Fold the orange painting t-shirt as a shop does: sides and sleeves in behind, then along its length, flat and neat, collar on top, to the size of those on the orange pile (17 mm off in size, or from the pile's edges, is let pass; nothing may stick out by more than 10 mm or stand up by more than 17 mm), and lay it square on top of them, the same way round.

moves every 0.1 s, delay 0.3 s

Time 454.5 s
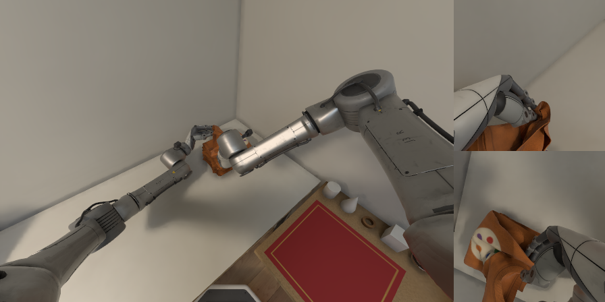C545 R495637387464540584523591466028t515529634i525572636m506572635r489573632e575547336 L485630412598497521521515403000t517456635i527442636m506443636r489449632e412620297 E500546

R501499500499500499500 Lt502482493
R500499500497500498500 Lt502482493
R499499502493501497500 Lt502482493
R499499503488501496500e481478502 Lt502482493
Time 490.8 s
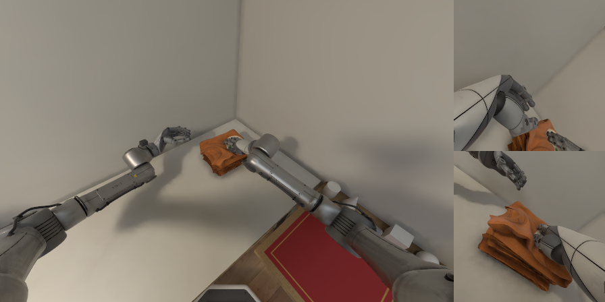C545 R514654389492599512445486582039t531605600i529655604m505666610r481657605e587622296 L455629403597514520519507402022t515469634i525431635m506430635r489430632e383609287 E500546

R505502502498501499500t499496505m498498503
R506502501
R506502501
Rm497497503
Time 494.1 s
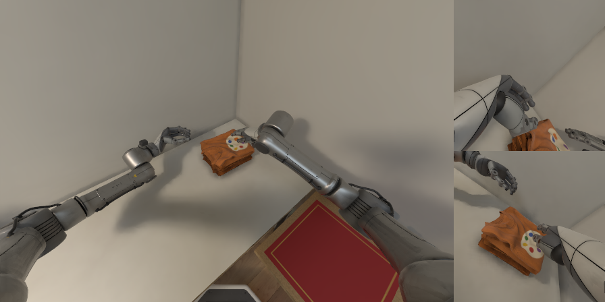C545 R524635384500600500445500584039t530605601i529655605m505665610r481657605e596612303 L455629402597514520519507402022t515469634i525431635m506430635r489430632e382609287 E500546

R501499498
hold
R500499499
hold
R499499500
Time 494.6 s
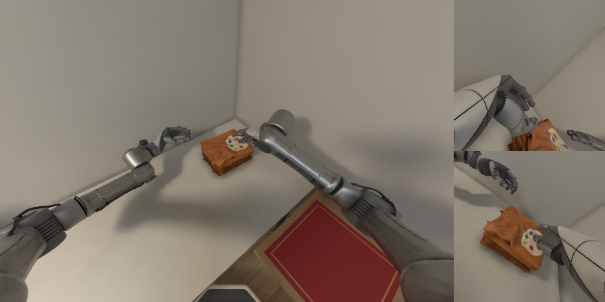C545 R525634383501600499445501584039t530605601i529655605m505665610r481657605e597611303 L455629402597514520519507402022t515469634i525431635m506430635r489430632e382609287 E500546

R498499502
R495498506
R491497510
R488496514
R485496517
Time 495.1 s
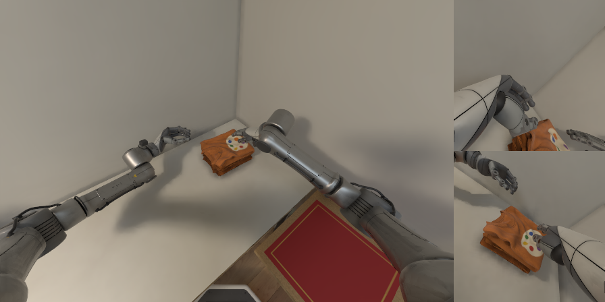C545 R524634384501600499445502584039t530605601i529655605m505665610r481657605e595611304 L455629403597514520519507402022t515469634i525431635m506430635r489430632e382609287 E500546

R484495518501499501500
R483496518
R484496519
R483495519
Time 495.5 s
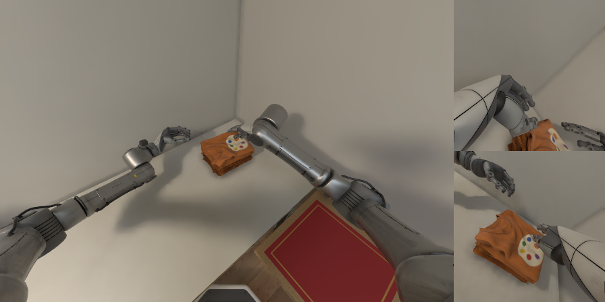C545 R519633390501600498445502583039t530605601i529655605m505665610r481657605e590609309 L455629402597514520519507402022t515469634i525431635m506430635r489430632e383609287 E500546

R485496517
R487496515
R490496511502500501500
R494497507
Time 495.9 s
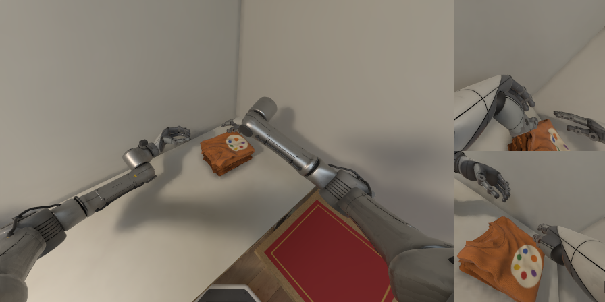C545 R510632400500600498444502583039t530605601i529655605m505665610r481657605e580603317 L455629402597514520519507402022t515469634i525431635m506430635r489430632e383609287 E500546

R498499503501500500500
hold
hold
hold
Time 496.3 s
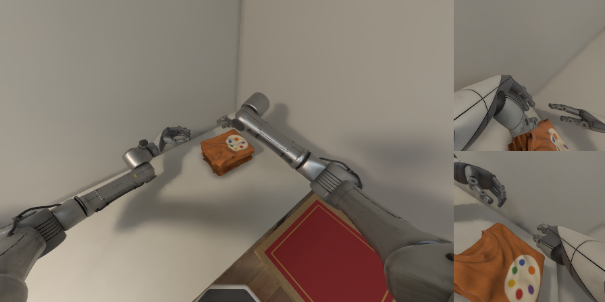C545 R506631405500600499444500583039t530605601i529655605m505665610r481657605e576601319 L455629402597514520519507402022t515469634i525431635m506430635r489430632e383609286 E500546

Rt499497503i500498502
Rt494477520i499489512m500493507r501497503
Rt487442535i498478520m501480516r503487512
Rt482407530i497469523m501466521r505476519
Rt484410512i497471517m501457516r506471519
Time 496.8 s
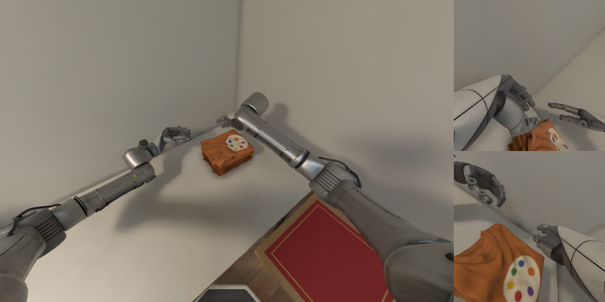C545 R506631405500600500444500583040t530603603i529653606m505665610r481657605e576602319 L455629402597514520519507402022t515469634i525431635m506430635r489430632e383609287 E500546

Ri498479510m501469509
Rt496473495m500484503r503481507
Ri500496502
hold
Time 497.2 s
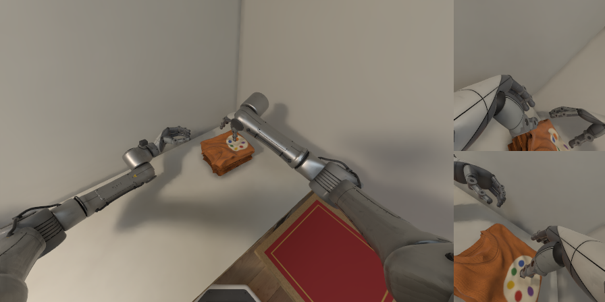C545 R506631405500600500444500583099t511505637i525619632m506622634r487628626e576602319 L455629402597514520519507402022t515469634i525431635m506430635r489430632e383609287 E500546

R501500499
R501501499
R501504498r500499500
R500508498
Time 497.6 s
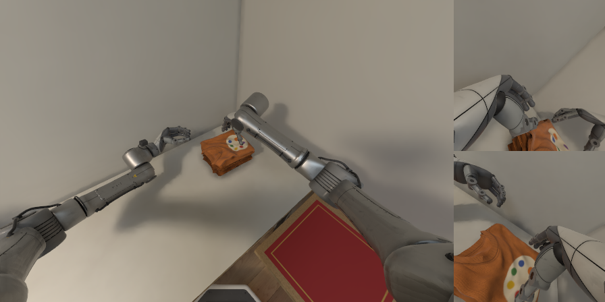C545 R506631405500600500444500583104t509490633i525612635m506613636r489614631e576602319 L455629402597514520519507402022t515469634i525431635m506430635r489430632e383609287 E500546

R500511498
R501513498
R501515498
R501515498
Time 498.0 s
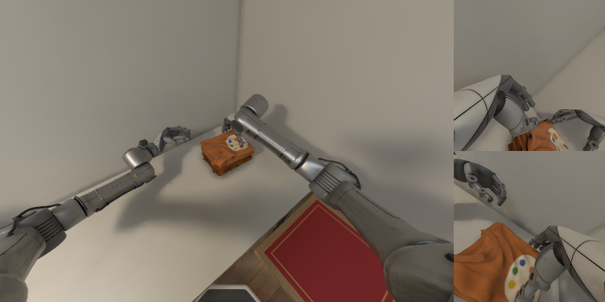C545 R506634405500600500444500583104t509490633i525612635m506613636r489613631e575603318 L455629402597514520519507402022t515469634i525431635m506430635r489430632e383609287 E500546

R500513498
R500512498
R501510498
R501506498
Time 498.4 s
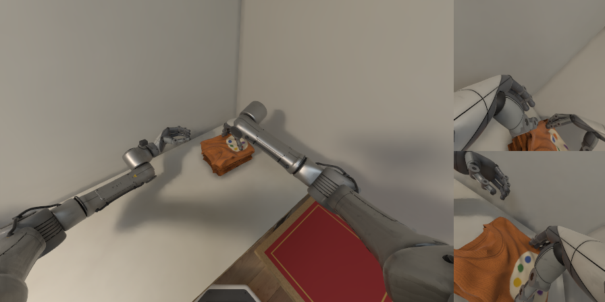C545 R506641404500600500444500583104t509490633i525612635m506613636r489613631e575606316 L455629402597514520519507402022t515469634i525431635m506430635r489430632e383609287 E500546

R502504498m501498500
hold
R501503499
Rm500497500
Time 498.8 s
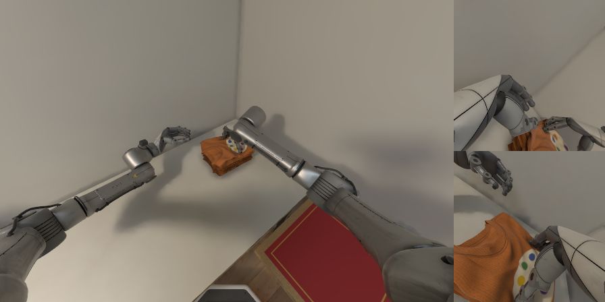C545 R505644404500600501444499583104t509490633i525613635m506614635r489613631e574607315 L455629403597514520519507402022t515469634i525431635m506430635r489430632e383609287 E500546

Rm500497501
Rm500497501
hold
Rm500496501
Rt500501500
hold
R502501498i499499500
hold
R502501499
